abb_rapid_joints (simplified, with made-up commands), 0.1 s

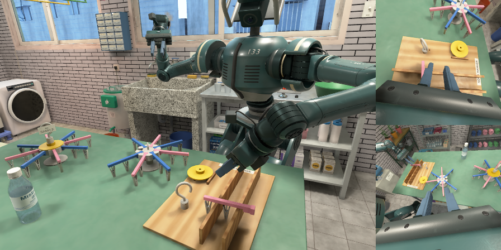R joints 22 69 39 131 -64 96 7, 310 -289 391, 56 56 -61, 71 -71 0, 30. L joints 91 65 -100 95 -56 56 -60, 493 235 133, 14 -63 -77, -98 -21 0, 26. Torso joints 319. Base. Camera 896 559 462, -61 -70 -37, -74 67 -4
T_ROB_R: MoveAbsJ [22.1,69.5,39.5,131.4,-64.5,96.4,7.0], v10, fine, tool0;
T_ROB_R: g_MoveTo 30.4;
T_ROB_L: MoveAbsJ [91.0,64.5,-100.2,95.5,-56.1,56.1,-60.0], v10, fine, tool0;
T_ROB_L: g_MoveTo 25.9;
Set_torso [318.7];
Set_base [0.0,0.0,0.0];

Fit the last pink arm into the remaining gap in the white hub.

T_ROB_R: MoveAbsJ [22.2,69.6,39.4,131.4,-64.5,96.3,7.0], v10, fine, tool0;
T_ROB_L: MoveAbsJ [89.6,70.7,-101.1,93.6,-53.3,53.2,-62.3], v400, fine, tool0;
